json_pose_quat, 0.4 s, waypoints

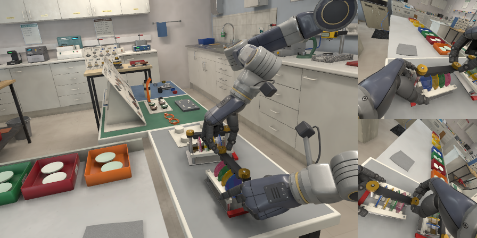R 479 -120 964, 0 1 -100, 99 -17 0, 20, tips 15 27 125, 24 62 125, 6 63 125, -10 42 56, -22 42 51. L 475 -6 897, 2 -77 -64, -100 -2 -1, 61, tips 16 4 125, 16 -98 126, 6 -45 63, -11 -43 56, -22 -42 51. Base. Camera 712 428 1274, -21 -91 -35, -96 25 -8
{"right": {"position": [0.479, -0.120, 0.964], "rotation": [0.003, -0.764, -0.645, -0.002], "gripper": 0.020, "thumb": [0.015, 0.027, 0.125], "index": [0.024, 0.062, 0.125], "middle": [0.006, 0.063, 0.125], "ring": [-0.010, 0.042, 0.056], "little": [-0.022, 0.042, 0.051]}, "left": {"position": [0.475, -0.006, 0.897], "rotation": [0.292, 0.644, -0.638, 0.304], "gripper": 0.061, "thumb": [0.016, 0.004, 0.125], "index": [0.016, -0.098, 0.126], "middle": [0.006, -0.045, 0.063], "ring": [-0.011, -0.043, 0.056], "little": [-0.022, -0.042, 0.051]}, "base": [0.000, 0.000, 0.000]}

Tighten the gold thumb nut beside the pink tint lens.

{"right": {"position": [0.478, -0.121, 0.963], "rotation": [0.002, -0.475, -0.880, -0.001], "gripper": 0.023, "thumb": [0.014, 0.028, 0.124], "index": [0.025, 0.065, 0.125], "middle": [0.006, 0.064, 0.125], "little": [-0.021, 0.041, 0.052]}, "left": {"position": [0.474, -0.006, 0.896], "rotation": [0.298, 0.644, -0.638, 0.300], "gripper": 0.046, "thumb": [0.014, -0.031, 0.125], "index": [0.017, -0.062, 0.127], "ring": [-0.010, -0.042, 0.056], "little": [-0.022, -0.042, 0.050]}, "base": [0.000, 0.000, -0.001]}
